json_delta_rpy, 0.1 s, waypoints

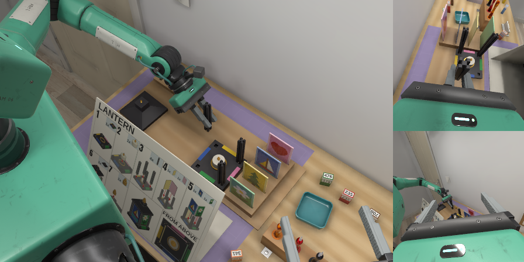R 394 -329 472, 47 88 -7, 88 -47 1, 110. L 492 114 128, 18 -71 -68, -97 -25 0, 15. Camera 145 -396 1035, 28 47 -84, 82 -57 -5

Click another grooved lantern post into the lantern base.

{"right": {"position": {"x": -0.1, "y": 0.0, "z": -0.1}, "rotation": {"roll": 0.0, "pitch": -0.1, "yaw": 0.0}}, "left": {"position": {"x": 4.0, "y": -35.9, "z": -29.1}, "rotation": {"roll": 0.0, "pitch": -0.1, "yaw": 0.3}, "grip": 0.00}}
